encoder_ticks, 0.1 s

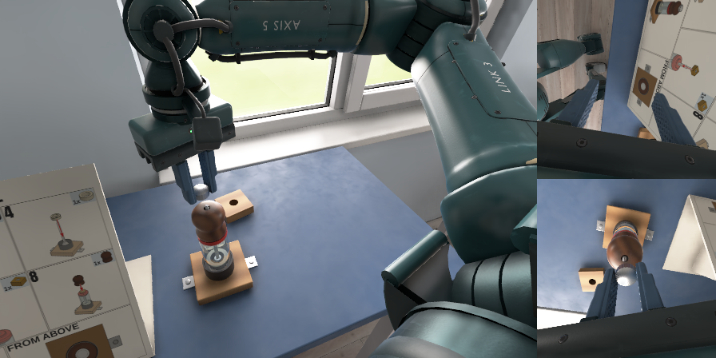R joints 114 39 -95 113 -69 92 -116, 387 -127 214, 1 0 -100, -16 99 0, 24. L joints 130 45 -114 130 -64 78 -31, 317 150 183, -1 0 -100, 95 -30 -1, 66. Torso joints 409. Base. Head -35 40. Camera 99 -48 467, 63 -44 -64, -57 -82 0
3345,2491,963,3333,1259,3092,727,24,3525,2555,755,3529,1316,2930,1700,66,409,0,0,2048,1654,2501

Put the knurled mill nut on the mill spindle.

3338,2503,960,3365,1251,3081,746,15,3525,2555,755,3529,1316,2930,1700,66,409,0,0,2048,1654,2501
